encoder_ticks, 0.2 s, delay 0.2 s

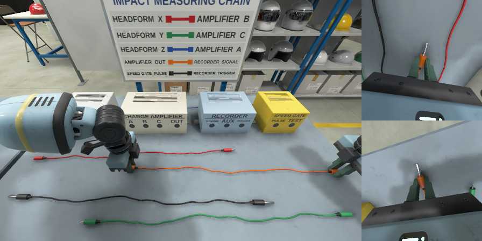R joints 52 70 -18 98 72 -96 105, 448 -516 12, 1 0 -100, -100 2 -1, 14. L joints 126 39 -111 112 88 -72 162, 463 170 12, 0 -1 -100, 100 -1 0, 14. Torso joints 364. Base. Head 0 44. Camera 211 0 470, 73 0 -69, 0 -100 0
2635,2847,1843,3166,2870,952,3246,14,3484,2494,788,3324,3050,1225,3887,14,364,0,0,2048,2048,2543

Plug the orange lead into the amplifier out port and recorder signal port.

2691,2859,1851,3210,2905,881,3230,1,3543,2485,807,3339,3112,1192,3843,0,363,0,0,2048,2048,2543
